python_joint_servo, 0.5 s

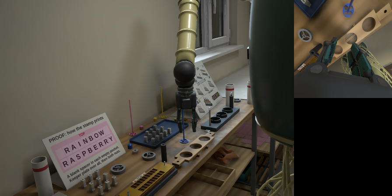R joints 118 36 20 136 64 39 -12, 456 -233 122, 0 -1 -100, -94 -34 0, 42. Torso joints 800. Camera 140 784 558, 42 -87 -27, -91 -41 -8
arm.servo_j([2.065, 0.631, 0.342, 2.381, 1.123, 0.674, -0.205])
arm.gripper.move(0.042)
torso.move(0.800)

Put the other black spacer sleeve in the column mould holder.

arm.servo_j([1.966, 0.483, 0.532, 2.225, 1.315, 0.697, -0.054])
torso.move(0.802)
